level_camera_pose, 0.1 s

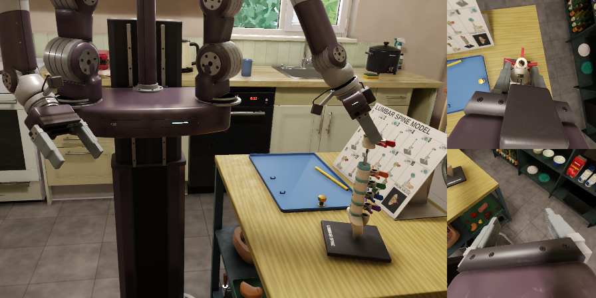R -294 324 756, 65 62 -44, -47 -13 -87, 94. L 390 302 919, 59 80 -10, -18 0 -98, 41. Base. Camera 627, 2 36 93, 100 -4 0
R427581439565562456453487413094 L598576480559580490482500402041 B500500500

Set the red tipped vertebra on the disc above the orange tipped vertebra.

R426581439565562456453487413094 L598577480559580490482500402031
